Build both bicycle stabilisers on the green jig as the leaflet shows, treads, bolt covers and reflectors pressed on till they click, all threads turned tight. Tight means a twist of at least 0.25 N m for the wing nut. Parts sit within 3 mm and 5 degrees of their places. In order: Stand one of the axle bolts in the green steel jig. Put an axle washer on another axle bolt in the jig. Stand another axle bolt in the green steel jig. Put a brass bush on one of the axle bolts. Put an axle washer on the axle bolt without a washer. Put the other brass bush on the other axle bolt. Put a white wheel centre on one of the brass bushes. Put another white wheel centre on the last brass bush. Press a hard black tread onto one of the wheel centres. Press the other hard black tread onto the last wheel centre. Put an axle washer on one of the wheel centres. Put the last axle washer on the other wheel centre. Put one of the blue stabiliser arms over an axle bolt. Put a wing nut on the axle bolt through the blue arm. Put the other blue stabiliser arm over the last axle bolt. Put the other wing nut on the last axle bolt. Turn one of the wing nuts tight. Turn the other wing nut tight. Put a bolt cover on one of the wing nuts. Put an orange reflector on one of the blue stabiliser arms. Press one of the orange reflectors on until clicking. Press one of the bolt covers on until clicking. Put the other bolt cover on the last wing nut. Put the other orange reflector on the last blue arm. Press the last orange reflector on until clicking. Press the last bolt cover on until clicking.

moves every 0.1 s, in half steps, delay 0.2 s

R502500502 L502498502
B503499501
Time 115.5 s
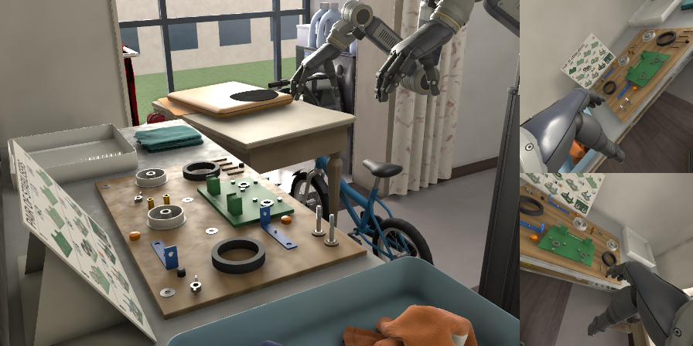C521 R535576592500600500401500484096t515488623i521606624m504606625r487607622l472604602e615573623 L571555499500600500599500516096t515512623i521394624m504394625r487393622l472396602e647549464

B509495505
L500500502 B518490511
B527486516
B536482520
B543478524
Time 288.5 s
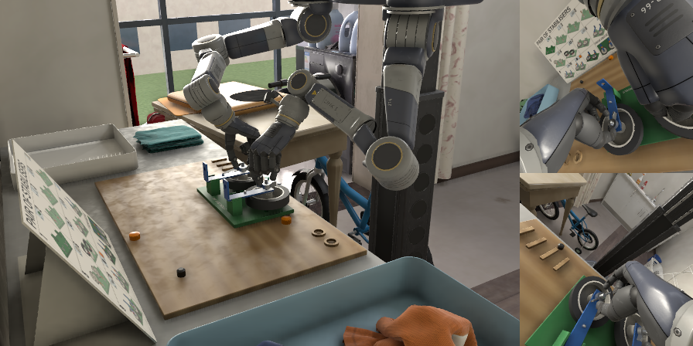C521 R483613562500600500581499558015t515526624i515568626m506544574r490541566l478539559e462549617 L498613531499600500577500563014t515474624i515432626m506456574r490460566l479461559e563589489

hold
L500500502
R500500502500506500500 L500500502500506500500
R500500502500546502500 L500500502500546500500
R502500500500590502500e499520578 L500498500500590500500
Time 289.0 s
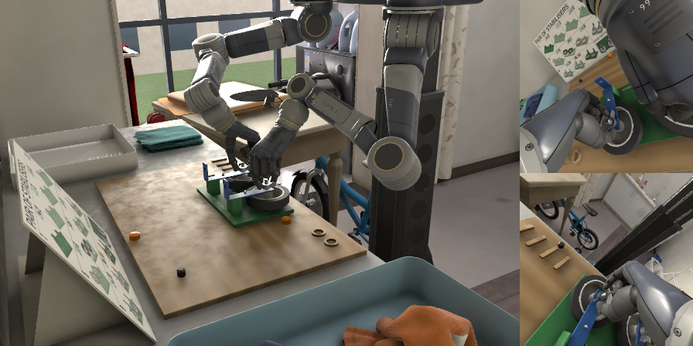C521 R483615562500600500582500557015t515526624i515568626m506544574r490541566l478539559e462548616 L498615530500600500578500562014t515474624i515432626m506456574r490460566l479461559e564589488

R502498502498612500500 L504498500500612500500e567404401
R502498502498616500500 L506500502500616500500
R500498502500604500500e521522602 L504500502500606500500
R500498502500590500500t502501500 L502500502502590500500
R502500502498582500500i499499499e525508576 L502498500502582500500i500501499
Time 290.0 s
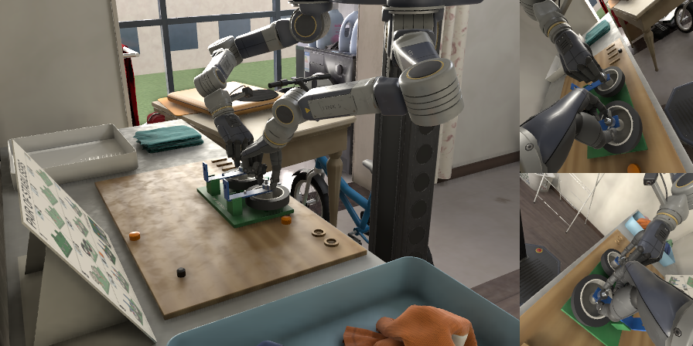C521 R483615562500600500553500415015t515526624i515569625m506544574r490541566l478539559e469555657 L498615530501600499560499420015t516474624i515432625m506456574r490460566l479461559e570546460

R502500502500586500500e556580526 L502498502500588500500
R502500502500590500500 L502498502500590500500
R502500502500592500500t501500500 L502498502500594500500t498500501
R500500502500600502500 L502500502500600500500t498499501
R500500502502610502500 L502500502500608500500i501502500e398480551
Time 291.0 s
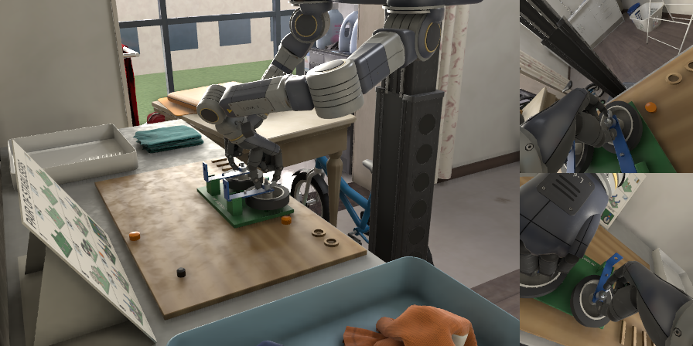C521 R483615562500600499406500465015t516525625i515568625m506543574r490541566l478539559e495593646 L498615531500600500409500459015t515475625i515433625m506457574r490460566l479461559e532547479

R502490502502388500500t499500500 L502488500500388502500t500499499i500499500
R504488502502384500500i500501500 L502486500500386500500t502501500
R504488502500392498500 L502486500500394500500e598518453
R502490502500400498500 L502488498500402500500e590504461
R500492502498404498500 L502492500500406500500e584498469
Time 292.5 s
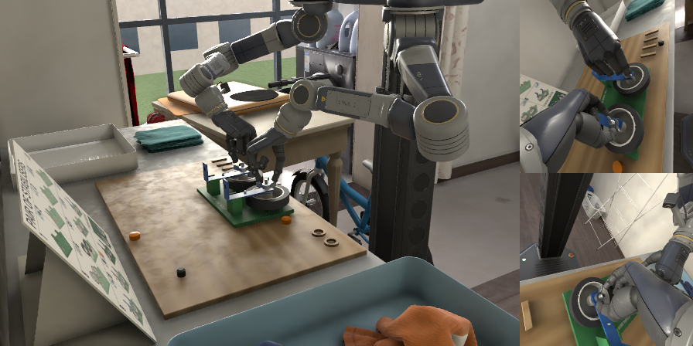C521 R483611562500600500594500467015t515526625i515568625m506544574r490541566l478539559e466558644 L498611531501600500596499472015t515474624i515432625m506457574r490460566l479461559e578565466

R500504502500382500500 L500504498498380500500
R502510500500402500500 L504510500498400500500
R502518502500452500500e504494456 L506522504498450498500
R502520502500510502500e502508504 L504522502496508498500
R502512502500566502500e500520554 L502512500498566500500
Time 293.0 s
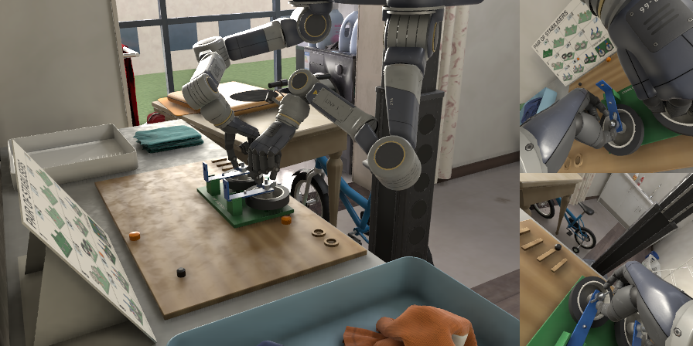C521 R483613561500600500582499557015t515526625i515568625m506544574r490541566l478539559e462550618 L498613530499600501578500562015t515474624i515432625m506457574r490460566l479461559e564589487

R500504502500604500500e505530592 L500504500498604500500
R500498502498616500500 L504502502500616498500
R500498502498612500500 L504502502500614498500
R500498502500600500500i500499500 L504500502502600500500t498500500i500501500
R500498502500588500500 L502498500502586500500
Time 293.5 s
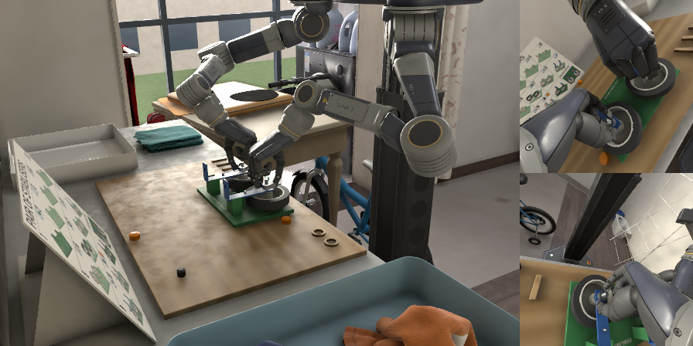C521 R483615562500600500599501486016t513525624i515568625m506544574r490541566l478539559e464556633 L498615531501600499600499493015t517474624i515431625m506457574r490460566l479461559e575575472

R500498502498580500500t503501500e531516574 L500498500502580500500t498500500i500502500
R500498502498576500500 L498498500502574500500t498500500
R502498502498572500500 L498496500502570502500t498500500i500503500
R502498502500570500500 L498496502500570502500
R502498502500576500500t502500500i499498500e524504542 L500498502500578500500e466536516
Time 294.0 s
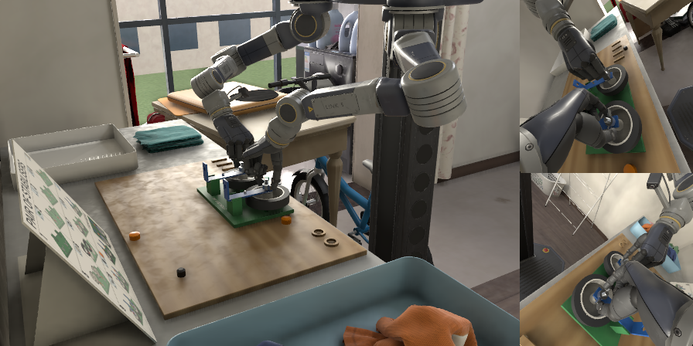C521 R483615562500600501560500420015t515526624i515569626m506544574r490541566l478539559e472562655 L498616530501600499566499425015t516474624i515431626m506457574r490460566l479461559e571547460

R502500502500584502500 L500498504502584500500t497500500
R502500502500588502500t502500500 L500498504502588500500i500502499
R502500502500590500500i500498499e548568500 L502498502500592500500e418500529
R500498502500594500500 L502498502500594500500t498499499
R500498500500602502500i500498499 L502498502500602500500t499498499e402488545
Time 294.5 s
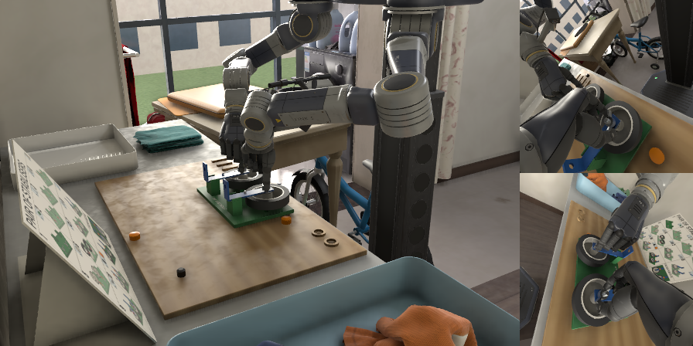C521 R483615562500600501489501401015t515526624i515568626m506543574r490541566l478539559e480567665 L498615531500600500496500400015t514475625i515433625m506457574r490460566l479461559e560552464

R500498500500612502500 L502500502500612500500e398480555
R500498502500614502500 L502500500498612500500
R500500504500610502500 L502498500498608500500e418476561
R504500504502554500500 L502496502500552500500
R504498502504466500500e482482530 L502494502500464500500t500498500i501500500
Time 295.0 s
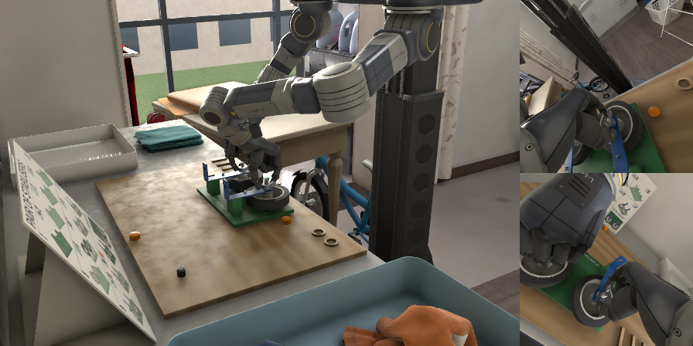C521 R482615562500600499411500455015t516525625i515567625m506543574r490541566l478539559e495591650 L498615531500600500414500449015t514475624i515433625m506457574r490460566l479461559e535549476

R500494502504408502500 L502492500498408502500i500499500
R502488504502386500500t499500500i500501501 L502488500498388502500
R504486502500384498500e443402588 L502486500500386500500t501501500
R504488500500392498500i500501500e436396562 L502486498502394500500
R502490500500398498500t499500500e440404532 L500488498500400500500
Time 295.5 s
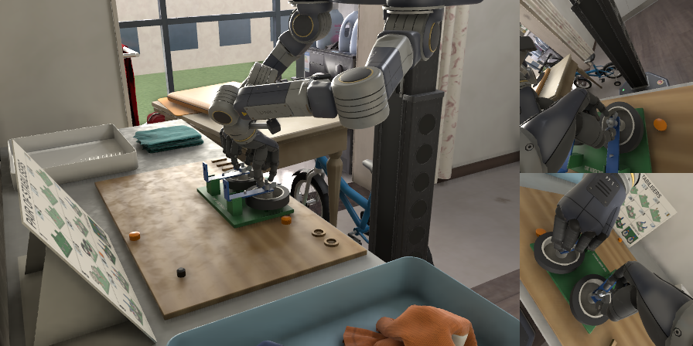C521 R483613562500600501445501417015t516526624i515568625m506543574r490541566l478539559e491586657 L498613531500600499451499413013t514473624i515433625m506457574r490460566l479461559e543550472

R500492500498402498500 L502494500500402500500
R498494498498404498500 L502498500500404500500e576492477
R500494498498408498500 L504500500500408500500
R500496498498412498500 L504500502500414502500e560530500
R502498498498414500500 L502498502500416502500e562590524
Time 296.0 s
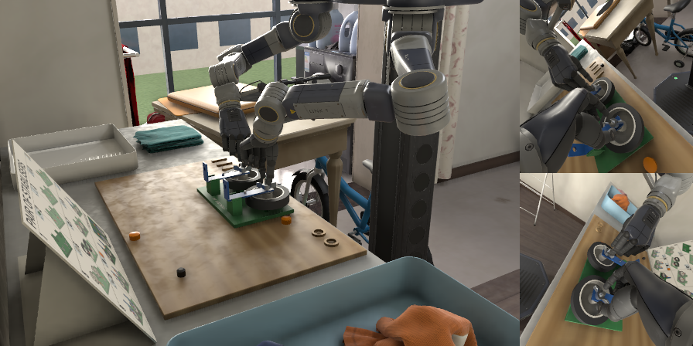C521 R483612562500600501542501409015t515526624i515568625m506544574r490541566l478539559e474561661 L498612530501600499549499413015t515474624i515433625m506456574r490460566l479461559e570550461

R502498500498412500500 L500498502500412500500e546606540
R502498500500410500500 L500498500500410500500
R502500500500408500500 L500500498500406500500
R502502502500398500500e471470400 L500500498498396500500
R502500502500386500500e475458390 L500500500498386500500
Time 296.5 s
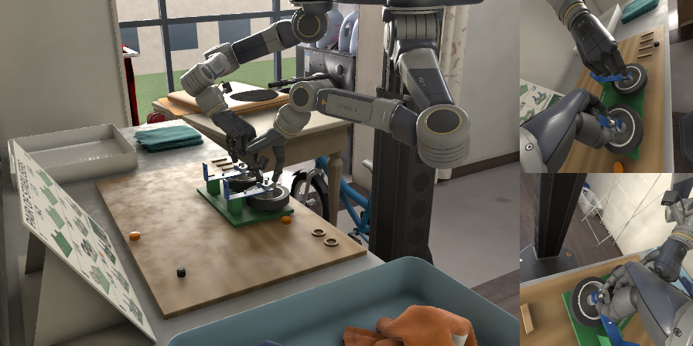C521 R483611562500600500593500463015t515526624i515568625m506544574r490541566l478539559e467559646 L498611531500600500595500468015t515474624i515433625m506456574r490460566l479461559e580569468

R502502500500382500500e485458386 L500504500498380500500
R502508500500394500500 L504510500498392500500
R500516502500442500500 L506520502496440498500
R502520502 L504524502496486498500
R502514502500502500500
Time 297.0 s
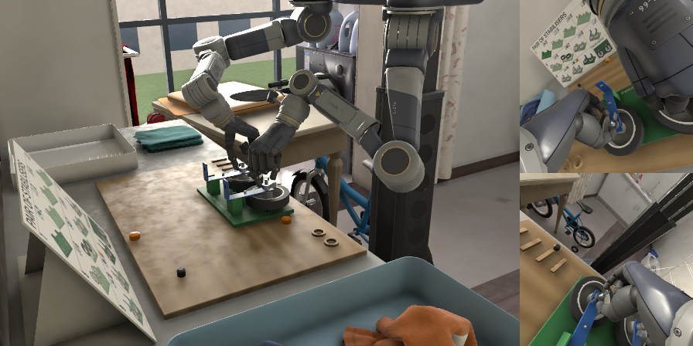C521 R483613562500600500582500558015t515526624i515568625m506544574r490541566l478539559e462551617 L498613530499600501578500563015t515474624i515432625m506456574r490460566l479461559e567593493

L504506502
L502502502
hold
R502500502500512502500 L502498500500512500500
R502500502500554502500e498510544 L500498500500554500500
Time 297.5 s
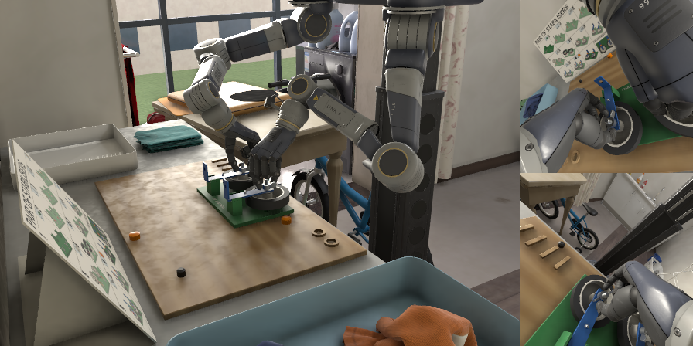C521 R483615562500600500582500557015t515526624i515568625m506544574r490541566l478539559e463552617 L498615530500600500578500562015t515474624i515432625m506456574r490460566l479461559e567593493

R502498500500596500500 L500500502500596498500e557432408
R502498500498614500500 L504500502500614498500
R502498502498614500500e521532612 L504500502500616500500
R500498502498604500500t502501500 L504500502502604500500
R500498502500594500500e529518588 L502498500502592500500
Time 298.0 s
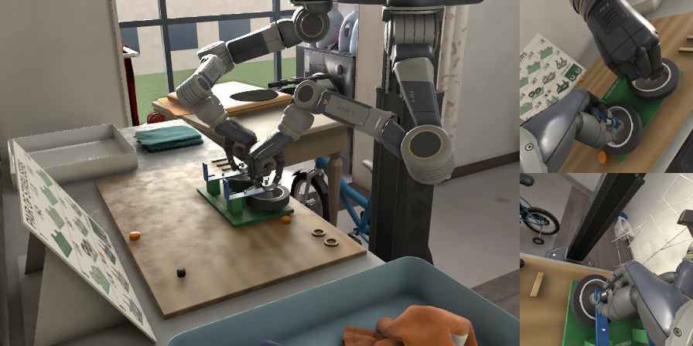C521 R483615562499600500599501490015t514525624i515568625m506544574r490541566l478539559e464556632 L498615531501600499600499496015t516474624i515432625m506456574r490460566l479461559e577581477

R500500502500588500500 L500498500502586500500t498500500
R502500502498582500500e531508570 L500498500502582500500e464428474
R502498502498578500500t503500500 L500498500502580502500
R502498502500580500500 L498498502502582502500t498500501i501502501
R502500502500584500500i500498501e542534542 L498498502502586500500
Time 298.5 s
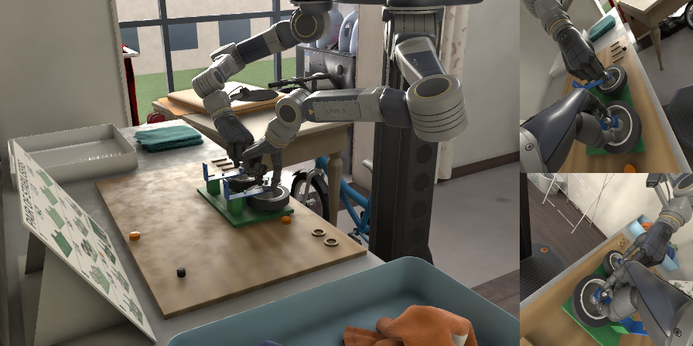C521 R483615562500600500552501415015t514526624i515569625m506544574r490541566l478539559e473561659 L498616530500600499558499419015t516474624i515431625m506456574r490460566l479461559e572553462

R502500502500588500500e552558530 L500498502502590500500
R502500502500592500500i500498500 L502498502500592500500t498500500
R502500502500594500500 L502500502500594500500i500502499
R500500502500598502500 L502500502500598500500e406486537
R500498502500608502500 L502500502500606500500t498499499
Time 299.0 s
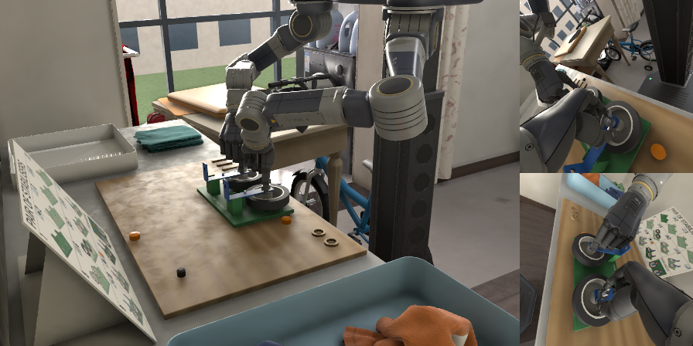C521 R483616562500600500481501402015t515526624i515568626m506544574r490541566l478539559e483571665 L498615531500600500487500401015t515475625i515432626m506457574r490460566l479461559e558554465

R500498502502614502500 L502498500500612500500e404478555
R500500502502610502500 L502498500500608500500
R502500504502592500500t500501499i499499499 L502498500498590500500i499501499e436478548
R502500504502518500500 L502496502498516500500
R502496502502440502500e474468560 L502494502500438500500e540508468
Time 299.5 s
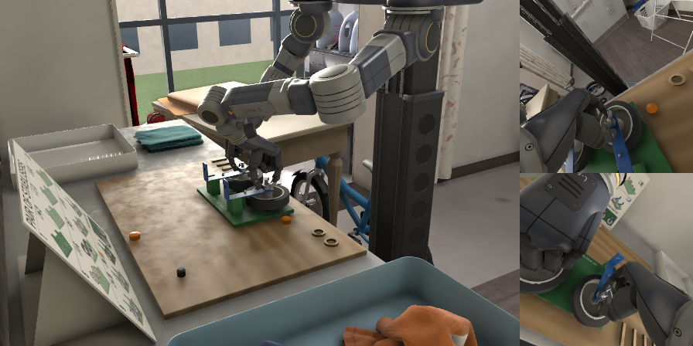C521 R483615562501600499405500469015t516525624i515567626m506544574r490541566l478539559e500597642 L498615531500600500407500462015t514475624i515433625m506457574r490460566l479461559e530549480

R502492502502400502500t499500500 L502490500500400502500i500499500
R504490502502388500500i500501501 L502486500500390502500t501500500e590518443
R504488502502390498500 L502486500500392500500t502500500i500499501e594512449
R502488502500396498500 L502488498500398500500e592506457
R500488500498400498500e442412526 L502490500500402500500e590504465
